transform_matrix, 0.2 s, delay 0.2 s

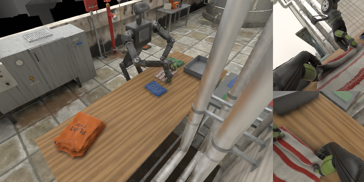R 543 -84 26, -41 11 -90, 91 15 -40, 28, tips 15 26 124, 21 69 125, 4 69 125, -12 67 122, -28 70 110. L 518 77 41, 77 -13 -63, -62 14 -78, 2, tips 18 -44 121, 23 -62 126, 3 -60 125, -13 -55 122, -28 -56 110. Base. Camera 1288 -1254 1113, -54 49 -68, 70 71 -4
right matrix: -0.094 0.906 -0.413 0.543 0.982 0.152 0.110 -0.084 0.162 -0.395 -0.904 0.026; gripper: 0.028; thumb: 0.015 0.026 0.124; index: 0.021 0.069 0.125; middle: 0.004 0.069 0.125; ring: -0.012 0.067 0.122; little: -0.028 0.070 0.110
left matrix: -0.188 -0.616 0.765 0.518 -0.982 0.136 -0.131 0.077 -0.023 -0.776 -0.630 0.041; gripper: 0.002; thumb: 0.018 -0.044 0.121; index: 0.023 -0.062 0.126; middle: 0.003 -0.060 0.125; ring: -0.013 -0.055 0.122; little: -0.028 -0.056 0.110
base: 0.000 0.000 0.000

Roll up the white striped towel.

right matrix: -0.109 0.937 -0.333 0.545 0.982 0.153 0.108 -0.085 0.152 -0.315 -0.937 0.023; gripper: 0.014; thumb: 0.015 0.033 0.125; index: 0.021 0.062 0.125; middle: 0.004 0.061 0.125; ring: -0.012 0.059 0.122; little: -0.027 0.060 0.110
left matrix: -0.187 -0.615 0.766 0.518 -0.982 0.136 -0.131 0.077 -0.023 -0.777 -0.629 0.041; gripper: 0.000; thumb: 0.019 -0.065 0.111; index: 0.020 -0.042 0.118; middle: 0.005 -0.052 0.122; ring: -0.012 -0.054 0.122
